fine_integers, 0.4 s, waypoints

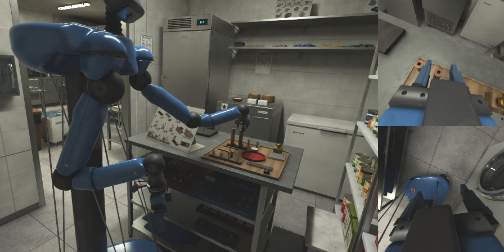R 269 -215 828, 15 0 -99, 8 -100 1, 94. L 709 562 1010, 22 76 -62, 96 -27 0, 48. Base. Camera 363 -906 1383, -2 96 -26, 100 3 5
26868,-21527,82831,31257,1198,2360,9400,70908,56224,100953,-19350,-14697,-9483,4755,0,0,0

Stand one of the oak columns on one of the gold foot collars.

26869,-21518,82833,31258,1198,2362,9400,70836,56432,96869,-19354,-14693,-9481,4755,-2,4,2
